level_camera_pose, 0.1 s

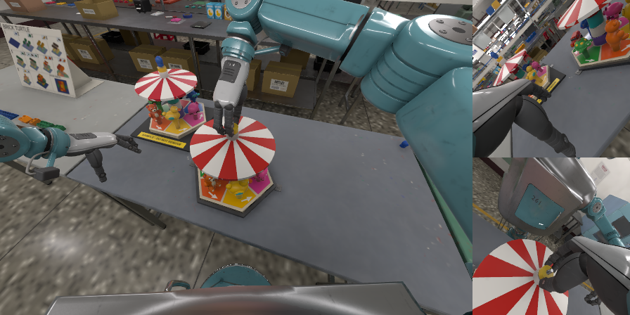R -10 257 293, 1 100 0, -45 1 -89, 23, tips 14 26 126, 22 66 127, 4 64 126. L -342 380 271, 1 100 0, -47 0 -88, 96, tips 15 12 123, 21 -106 124, 4 -106 125. Base. Camera 487, 0 79 61, 100 0 0
R498564323501600500455501411023t500500500i500500500m500500500 L414595318501600500453500412096t500500500i500500500m500500500 B500500500

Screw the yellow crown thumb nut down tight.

R498564323501600500419501442008t503513495i499493496m500501498
